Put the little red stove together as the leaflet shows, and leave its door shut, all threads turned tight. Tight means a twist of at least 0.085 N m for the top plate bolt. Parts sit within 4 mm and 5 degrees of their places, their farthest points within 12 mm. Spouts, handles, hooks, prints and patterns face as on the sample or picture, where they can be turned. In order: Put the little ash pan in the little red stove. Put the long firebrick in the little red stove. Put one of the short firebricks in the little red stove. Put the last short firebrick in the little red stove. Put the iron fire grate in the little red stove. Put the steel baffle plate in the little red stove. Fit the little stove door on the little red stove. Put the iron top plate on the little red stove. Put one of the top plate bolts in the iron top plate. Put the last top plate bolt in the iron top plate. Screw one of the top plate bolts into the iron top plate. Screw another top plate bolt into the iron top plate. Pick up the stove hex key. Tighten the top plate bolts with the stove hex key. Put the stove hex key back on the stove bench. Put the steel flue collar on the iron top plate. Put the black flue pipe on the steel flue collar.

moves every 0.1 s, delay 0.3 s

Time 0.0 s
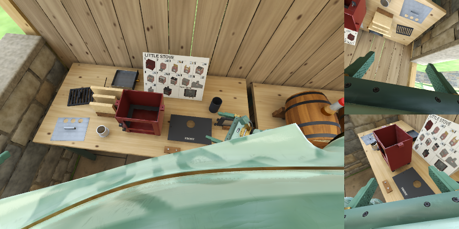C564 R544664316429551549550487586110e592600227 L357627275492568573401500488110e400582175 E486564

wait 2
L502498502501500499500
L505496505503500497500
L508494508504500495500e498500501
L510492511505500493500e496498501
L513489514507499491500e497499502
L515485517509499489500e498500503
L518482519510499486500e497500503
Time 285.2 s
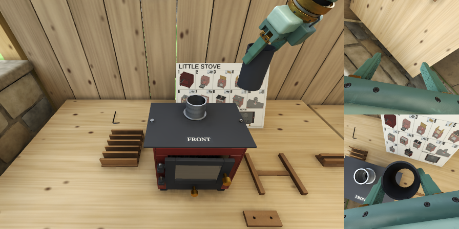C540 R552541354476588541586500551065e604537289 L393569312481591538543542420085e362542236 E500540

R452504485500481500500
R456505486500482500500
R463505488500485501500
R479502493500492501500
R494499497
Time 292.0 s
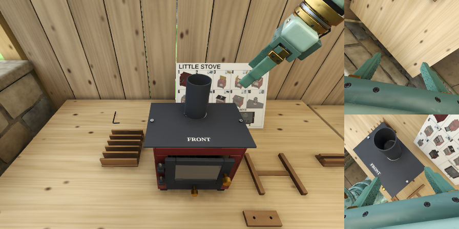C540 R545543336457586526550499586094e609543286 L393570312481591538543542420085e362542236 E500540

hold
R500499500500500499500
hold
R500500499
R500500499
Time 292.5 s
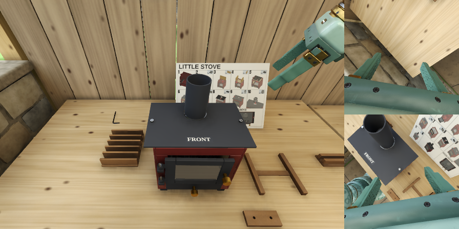C540 R557543334457587526550499587094e617543278 L393570312481591538543542420085e362542236 E500540

hold
hold
hold
hold
hold
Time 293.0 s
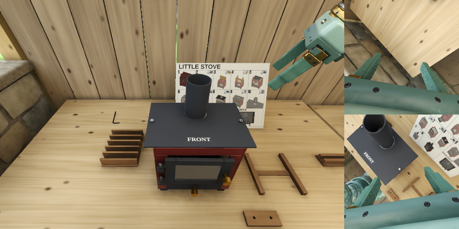C540 R557543334458587526550498587094e617543278 L393570312481591538543542420085e362542236 E500540

hold
hold
hold
hold
hold
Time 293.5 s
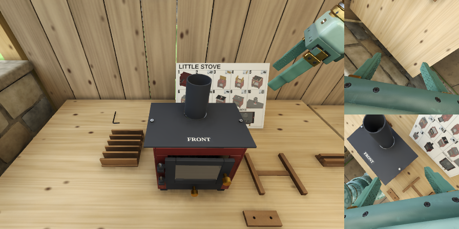C540 R557543334458587526550498587094e617543278 L393570312481591538543542420085e362542236 E500540

done
